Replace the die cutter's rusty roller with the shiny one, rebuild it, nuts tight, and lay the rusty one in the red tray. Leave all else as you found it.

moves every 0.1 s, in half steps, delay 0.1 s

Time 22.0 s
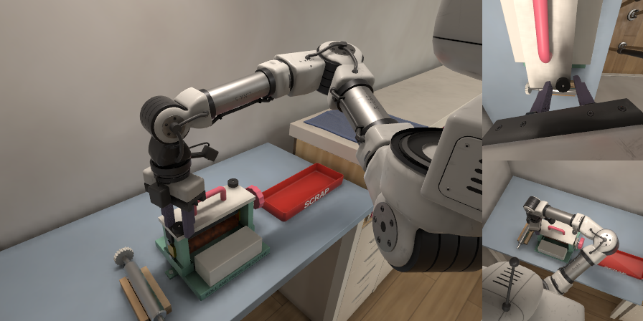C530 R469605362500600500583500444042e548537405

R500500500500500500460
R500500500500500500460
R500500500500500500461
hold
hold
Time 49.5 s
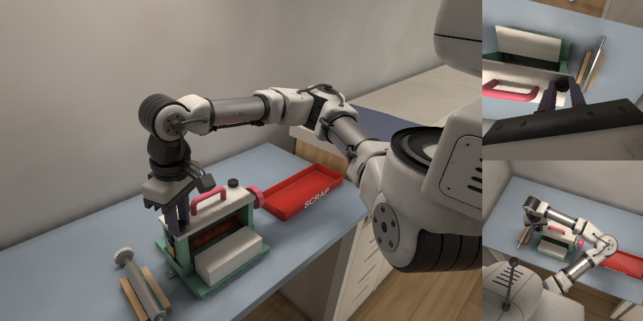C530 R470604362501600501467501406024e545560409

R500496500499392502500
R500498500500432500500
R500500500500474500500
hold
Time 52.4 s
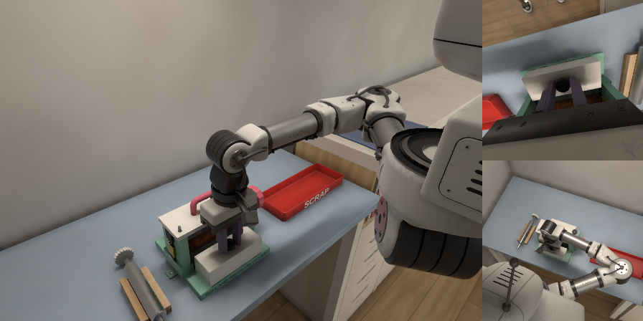C530 R494623368500600500424500435035e574560409

hold
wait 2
R499478502
R499452502
R500426500
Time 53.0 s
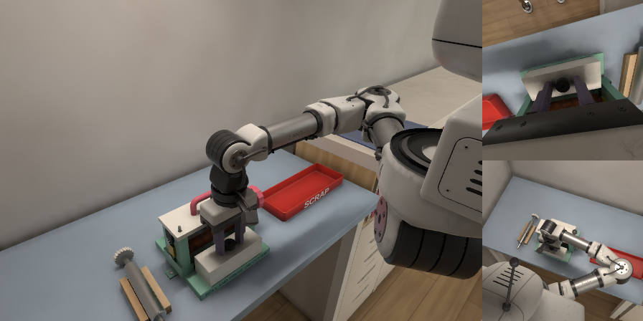C530 R494621368500600500424500435042e574559409

R500410500500502500500
R499404504500510500500
R499408507500522500500
R500424513500544500500
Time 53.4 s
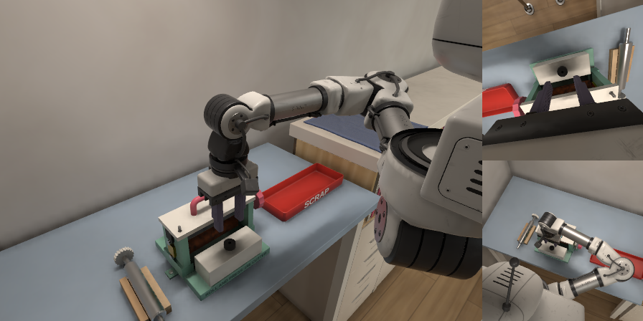C530 R494604368500600500422500437042e575550407

R502444517501566498500
R501470521498586499500
R501490524498598499500
R500500526498602499500
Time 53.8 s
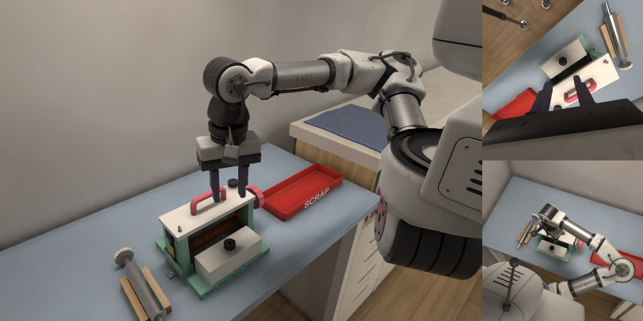C530 R494591371500600500402500478042e578540404

R500500526500604500500e512484492
R500500526500604500500e512492494
R501502524500604500500e510500498
R501502524500604500500e510500498
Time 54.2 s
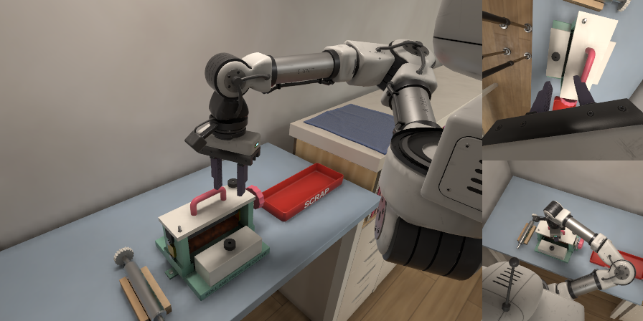C530 R494591376500600500414500551042e581535402

R500502526500602500500e508496496
R500502526498602499500e506504499
R503502525498604499500e508496496
R503502525500604500500e506506499
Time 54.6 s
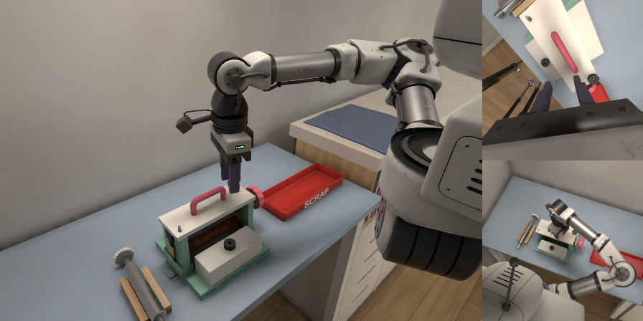C530 R494591382500600500473500596042e582535402

R501500524500604500500e507500498
R500502526500604500500e506504499
R500502526500604500500e503502500
R501502524498604499500e504490495
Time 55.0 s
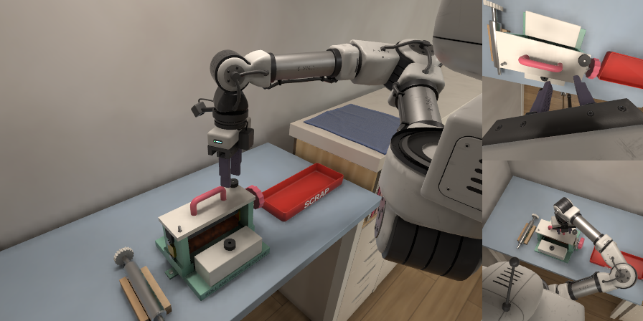C530 R495592387500600500548500588042e584535401

R501500524498604499500e503502500
R501500524501602498500e503502500
R500502526500602500500e502508501
R500502526500604500500e503504500
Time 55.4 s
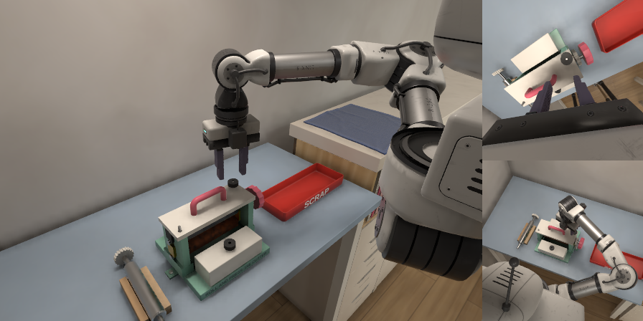C530 R495592392500600500595500531042e585536401

R501502524498604499500e504490495
R501502524498602499500e502502501
R501506524500598500500e503508503
R501524518500580500500e502506501
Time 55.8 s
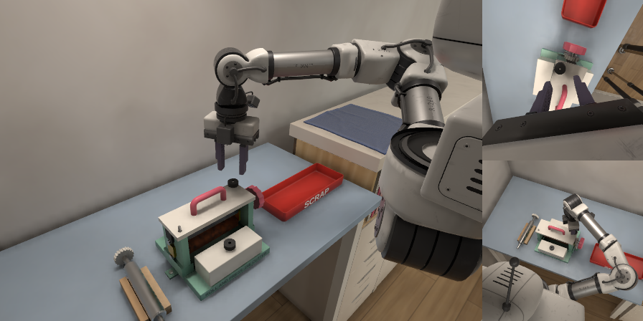C530 R495592398500600499590500457042e585536401

R501542514500560500500
R501552508500536500500
R500552503500516500500
R500536500
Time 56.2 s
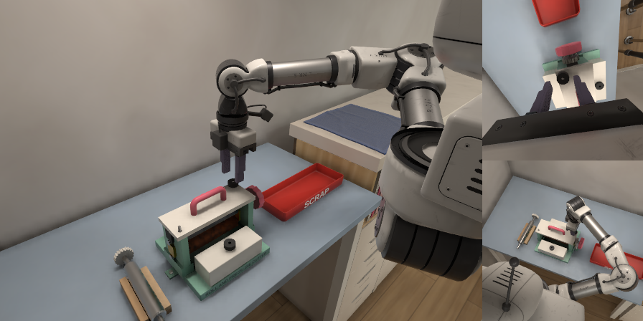C530 R495600401500600500561500421042e586537401

R500516500
R500504500
hold
hold
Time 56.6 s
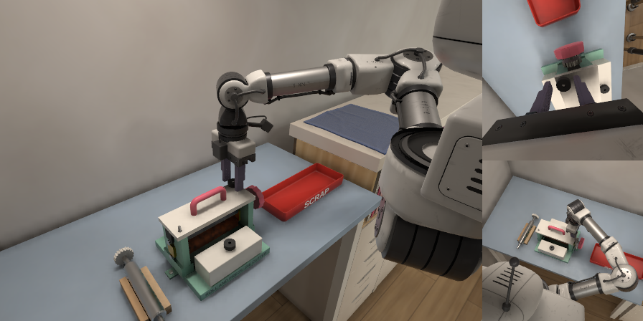C530 R495605401500600500560500420042e585539402

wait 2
R501500498500514500500
R501500498500526500500
R501500498500528500500
R500500500500522500500
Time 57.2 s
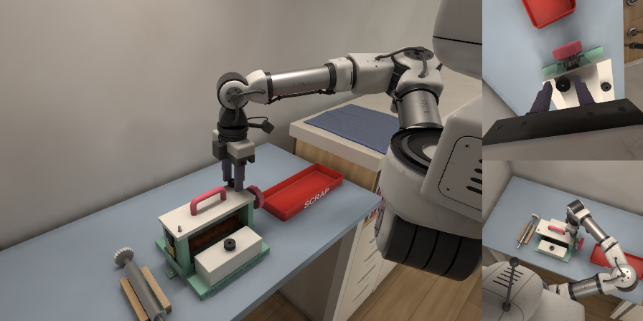C530 R495605401500600500552500415042e586538402

R500500500500512500500
hold
hold
R500500500500500500460
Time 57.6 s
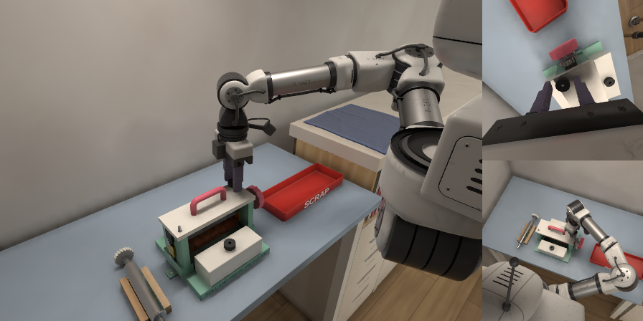C530 R495605401500600500543500410042e585537401

R500500500500500500460
R500500500500500500460
hold
R500500500500500500468
hold
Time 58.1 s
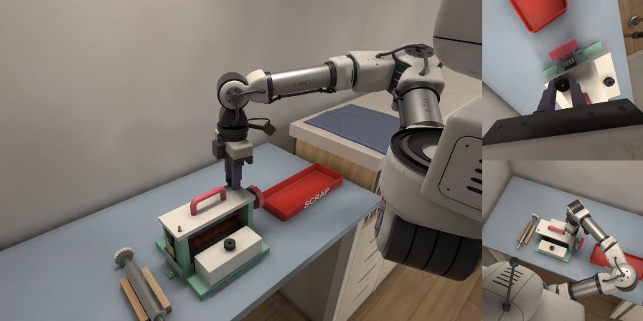C530 R495605401500600500543500410025e585537401

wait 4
R500500500500452500500
R500500500500404500500
R500500500500382500500e501538511
R500500500502382501500
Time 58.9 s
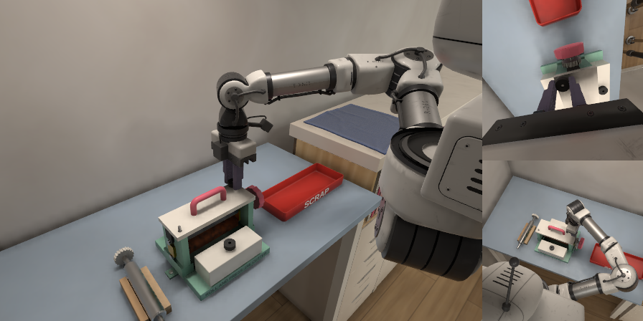C530 R495605401500600500570500429025e586540402

R497500500502382501500
R497500500502382501500
R497500500502382501500e501536508
R497500500502382501500
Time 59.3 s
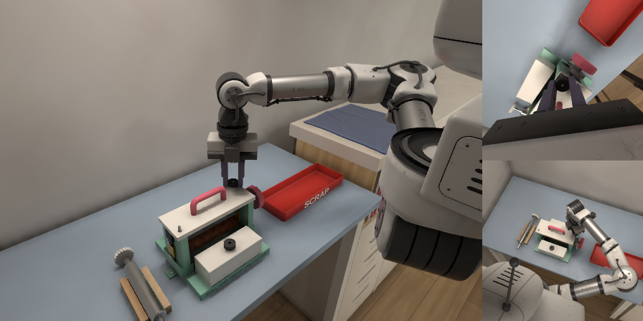C530 R496605401500600500600500508025e585546404

R497500500502382501500
R497500500500382503500
R497500500500380503500
R497500500500380503500
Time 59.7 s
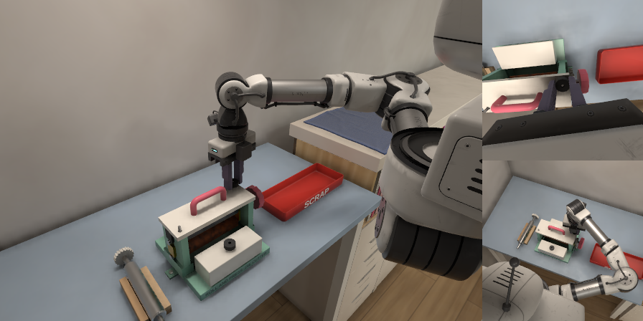C530 R496605401501600500559500581025e585552405

R497500500500382503500
R497500500500382503500
R497500500500382503500e500526503
R497500500502382501500
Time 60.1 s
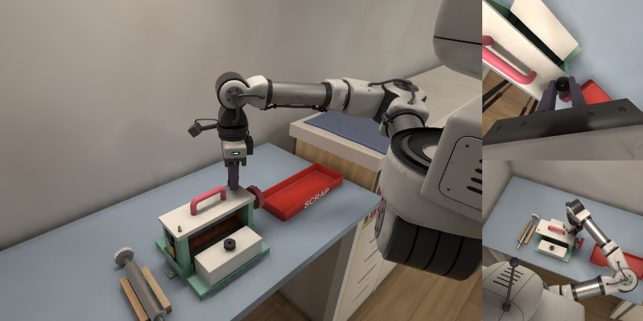C530 R496605401501600500476500597025e585557406

R496500499502382501500
R496500499500382503500
R497500500500382503500e504492498
R498500499500382503500
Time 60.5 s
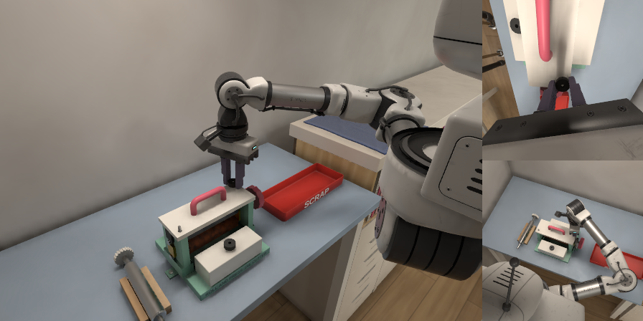C530 R496605401501600500411501545025e584561406

R498500499500382503500
R497500497500380503500
R497500497500380503500
R498500499500382503500e503482497
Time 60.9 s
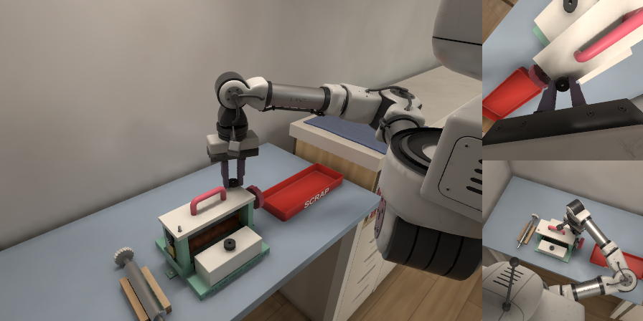C530 R496605401501600500408501460025e584561406

R498500499499382502500
R498500499500390500510
R498500499500430500500
R498500499499472502500
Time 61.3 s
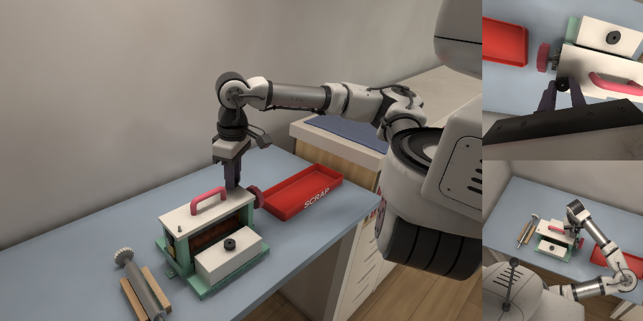C530 R496605401500600500469500405025e584560406

hold
hold
R500500500500502500500
hold
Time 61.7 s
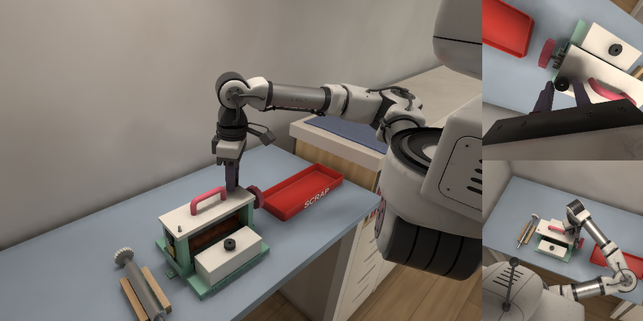C530 R495605401500600500481500402035e584561406

hold
R500500500500548500500
R500500500500596500500
R500500500498618499500
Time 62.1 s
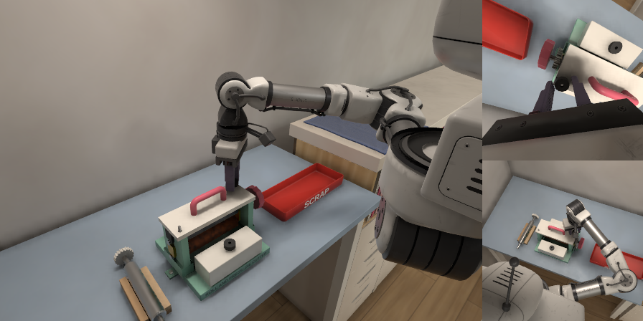C530 R495605401500600500468500405035e585560406

R500500500498620499500
R500500500500618500500
R502500501500618500500
R500500500499620502500
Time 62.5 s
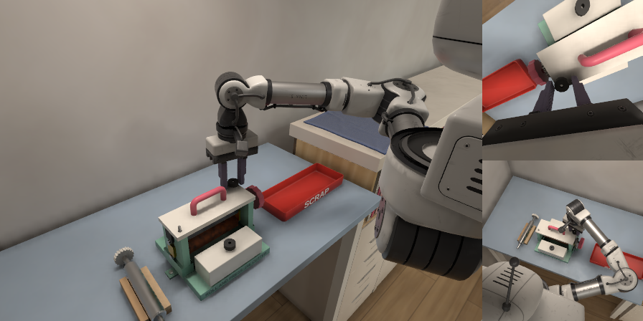C530 R495605401500600500407500463035e585555406

R500500500498620499500
R500500500498618499500
R500500500500618500500
R500500500500618500500
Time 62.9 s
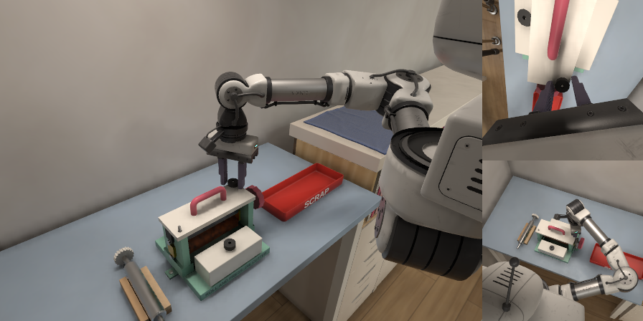C530 R495605401501600500412500548035e585550405

R500500500500618500500
R500500500499618502500e500464490
R500500500499620502500
R500498500498620499500
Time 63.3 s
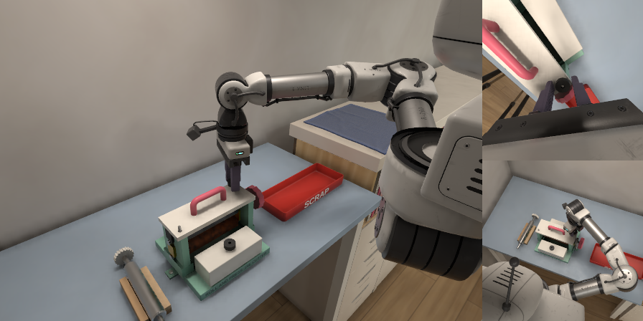C530 R495605401500600500480500598035e585543403

R500500500498618499500
R500500500500618500500e499482494
R502500501500618500500e503500500
R500500500498618499500
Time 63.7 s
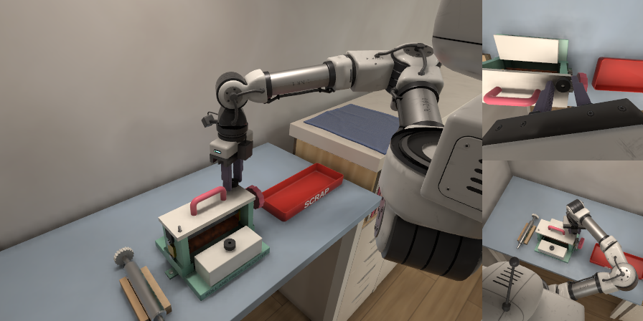C530 R495605401500600500562500578035e585537401

R500500500498618499500e502504501
R500500500500620500500e502506501
R500500500500620500500e501498498
R500500500500618500500e500502500
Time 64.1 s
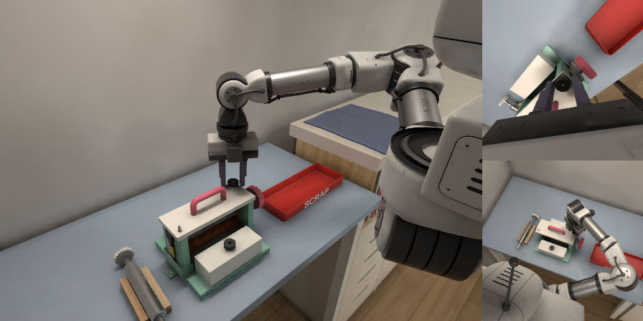C530 R495605401500600500600500503035e585537401

R500500500498610499465
R500500500498570499500
R500500500500526500500
R500500500500504500500
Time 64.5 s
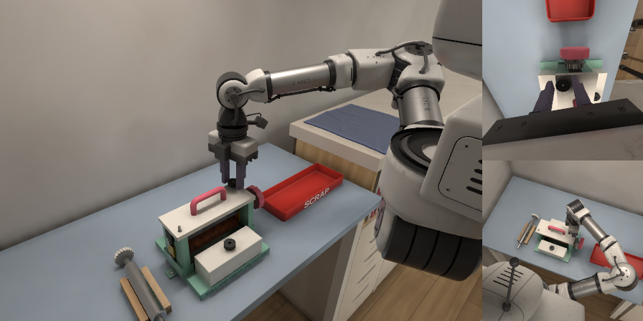C530 R495605401500600500576500435035e585535401

hold
hold
R499500502500492500500
R499500502500452500500
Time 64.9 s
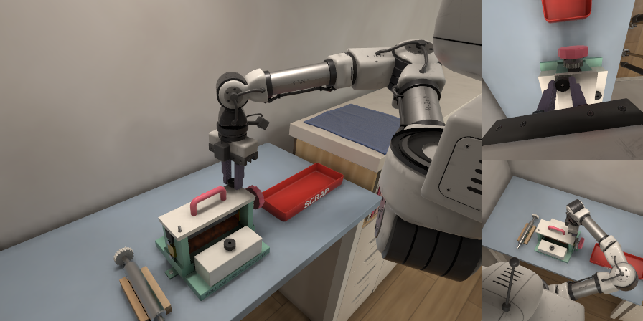C530 R495605401500600500575500434026e585535401

R499500502502408501500e504536511
R499500502502384501500
R499500502502380501500
R499500502502380501500
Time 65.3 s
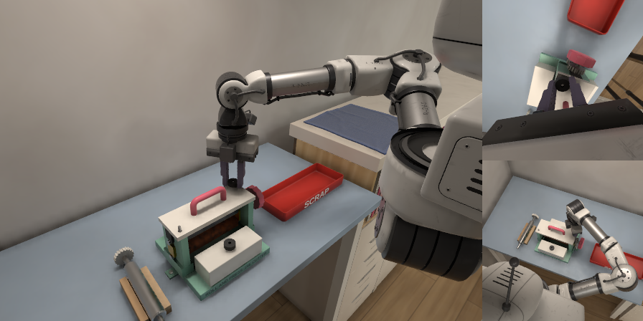C530 R495605401501600500599499483026e585541402

R499500502500380503500
R497500500500380503500
R497500500500380503500
R497500500500380503500e502536507
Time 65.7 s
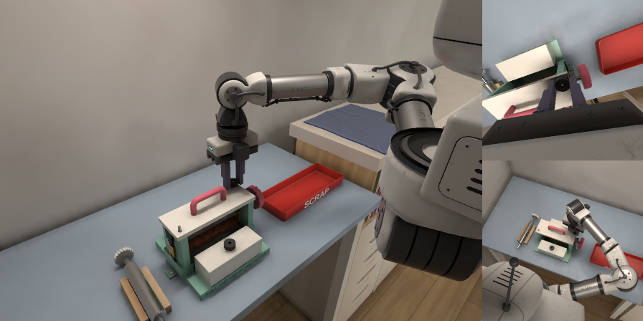C530 R496605401501600500576499565026e585547404

R497500500500380503500
R497500500500380503500
R496500499500380503500
R496500499500380503500
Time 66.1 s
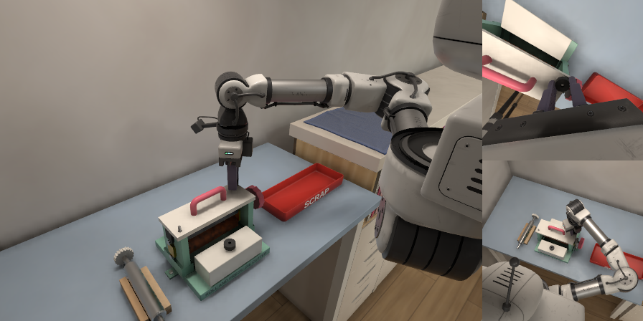C530 R496605401501600500500500600026e585553405

R496500499500380503500
R496500499499380502500e499530504
R496500499499378502500
R497500497499378502500
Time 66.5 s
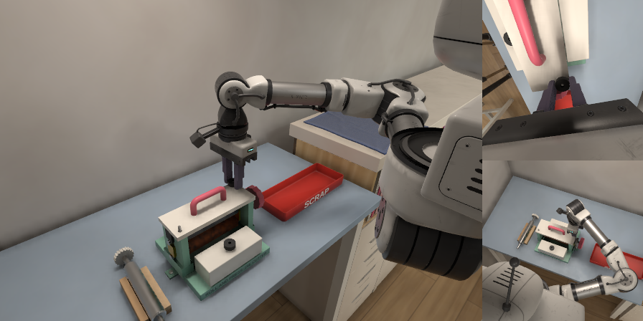C530 R496605401501600501423500564026e585557406

R497500497499380502500
R497500497499380502500e503498500
R497500497499380502500e504486498
R497500497499380502500
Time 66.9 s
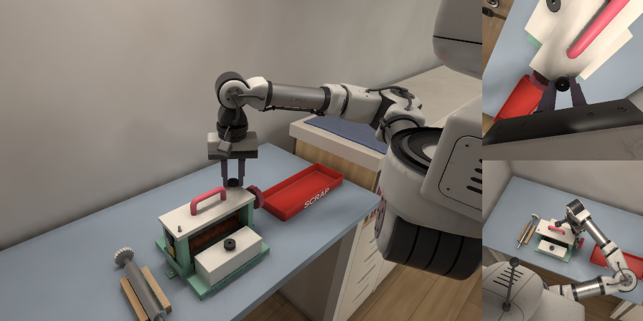C530 R496604401501600501402501482026e584560406

R498500499499380502500
R498500499499380502500
R498500499499388502510
R498500499499430502508
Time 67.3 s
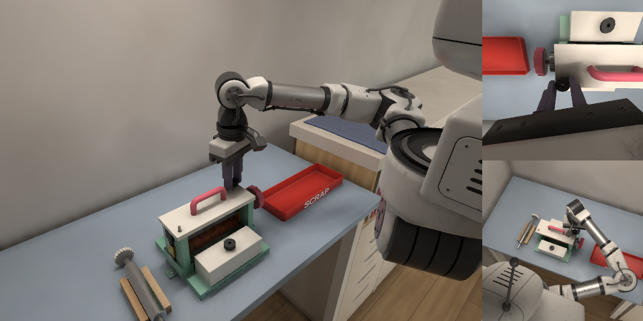C530 R495604401500600501451501413026e584561406

R498500499499474502500
hold
hold
hold
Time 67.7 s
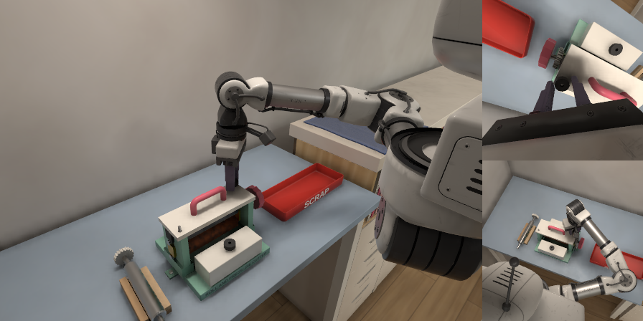C530 R495604401500600500480500402034e584562406

hold
hold
R500500500500548500500
R500500500500596500500
R500500500498616499500
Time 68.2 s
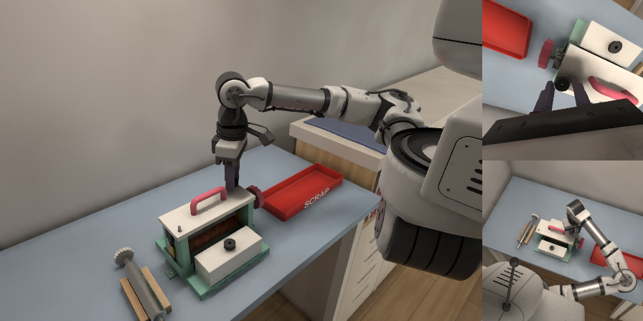C530 R495604401500600500468500405034e584562406

R500500500498618499500
R502500501498620499500
R500500500500620500500
R500500500500618500500
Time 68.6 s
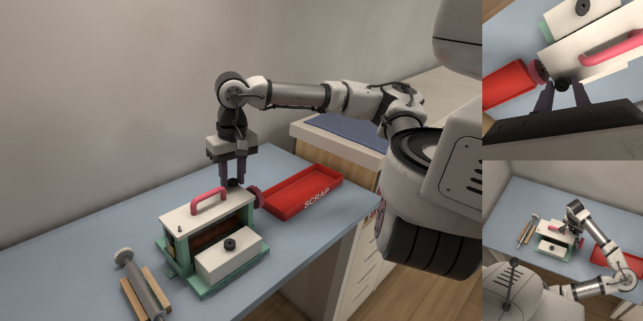C530 R495605401500600500407500463034e585557406

R500500500500618500500
R500500500500620500500
R500500500498620499500
R500500500497618500500e504480495
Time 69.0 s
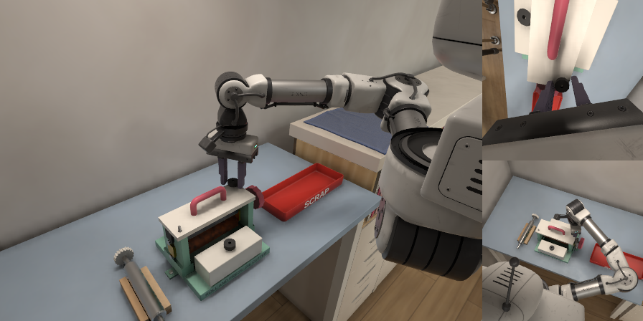C530 R495605401500600501412500548034e585552405

R500500500499618502500
R500500500500618500500
R501498498498618499500
R500500500500618500500
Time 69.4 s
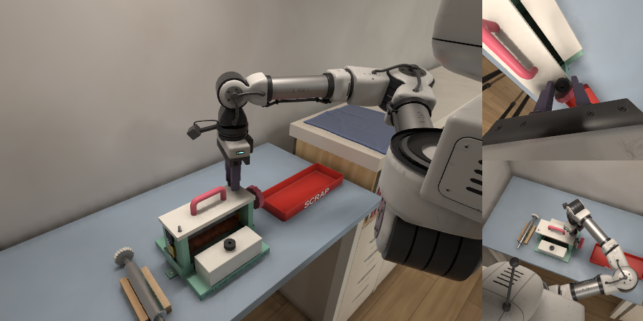C530 R495605401500600500480500598034e585547404

R500500500500620500500e501474493
R500500500498620499500
R500500500498618499500
R502500501500618500500
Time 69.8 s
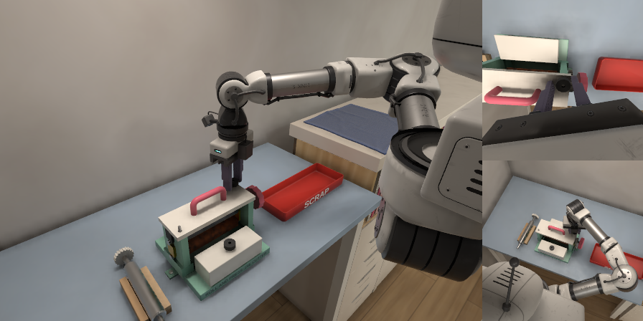C530 R495604401500600500562500578034e585541402

R500500500500618500500e501494498
R500500500498618499500e500504503
R500500500498620499500e500498500
R500500500500620500500e500502500
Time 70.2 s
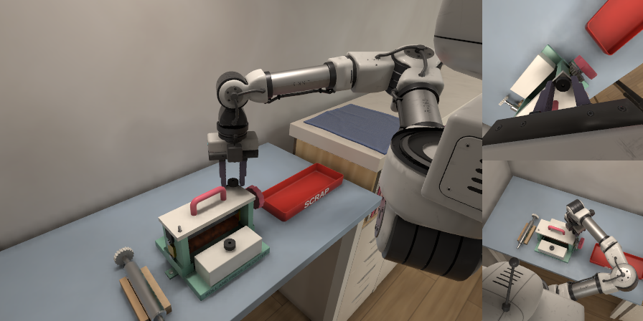C530 R495604401500600500600500503034e585537402

R500500500500610500466
R500500500500570500500
hold
R500500500500504500500
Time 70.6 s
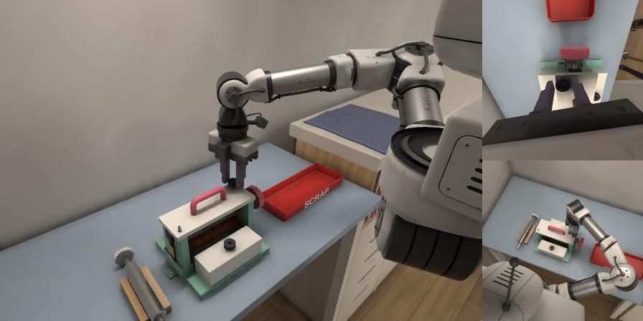C530 R495604401500600500576500435034e585536401

hold
hold
R499500502500492500500
R499500502500452500500e502522507
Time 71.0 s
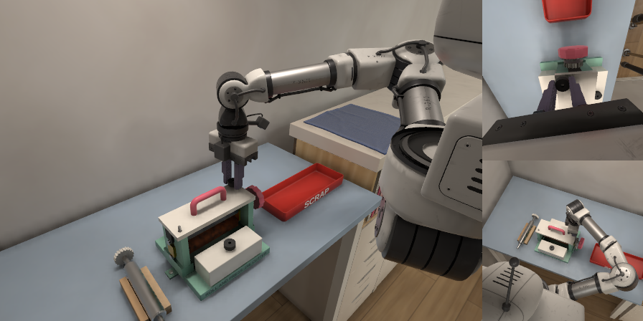C530 R495604401500600500575500434025e585535401

R499500502500408500500
R499500502500384500500
R499500502500380500500
R499500502502380501500
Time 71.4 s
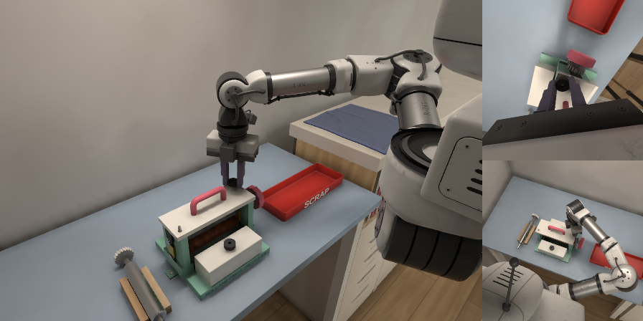C530 R495604401500600500599500483025e586541402

R499500502502380501500
R497500500502380501500e501534508
R497500500502380501500
R497500500500378503500
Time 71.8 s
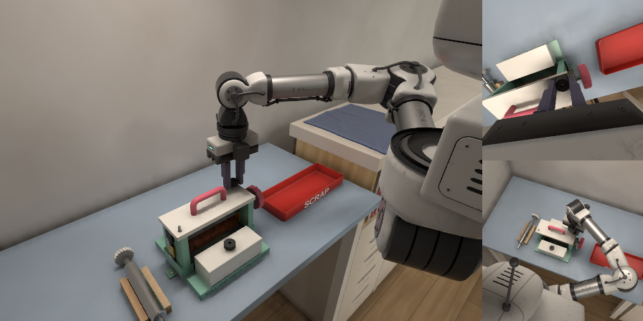C530 R496604401501600500577500564025e586547404

R497500500500378503500
R497500500500380503500
R496500499500380503500e496530505
R496500499502380501500
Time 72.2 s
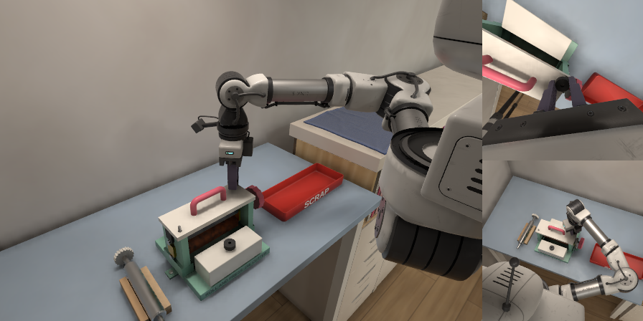C530 R496604401501600500500500600025e585552405

R496500499502378501500
R496500499500378503500
R496500499499380502500
R498500499500380500500e495524503
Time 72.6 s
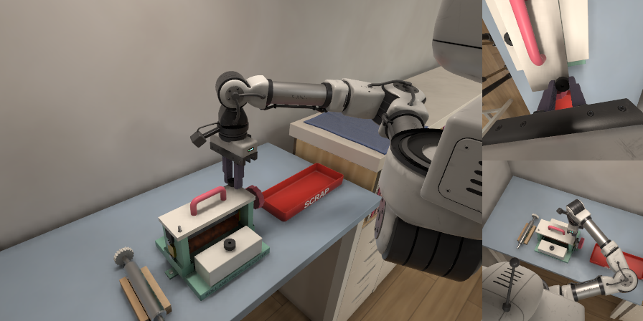C530 R496604401500600500423500564025e585558406

R497500500502380501500e496512502
R497500500502380501500e501486498
R497500500502380501500
R497500500502380501500
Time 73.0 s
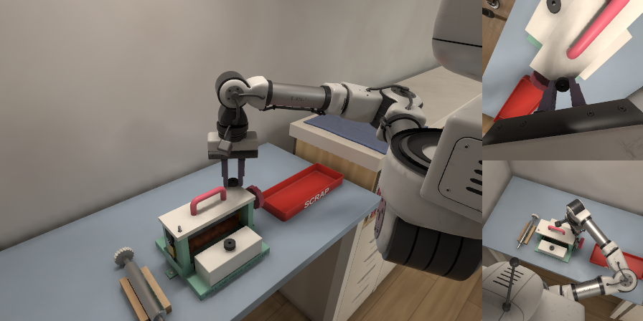C530 R496604401501600500402501482024e584559406

R497500500500380503500
R497500500500380503500
R497500500500388503510
R497500500500430503500
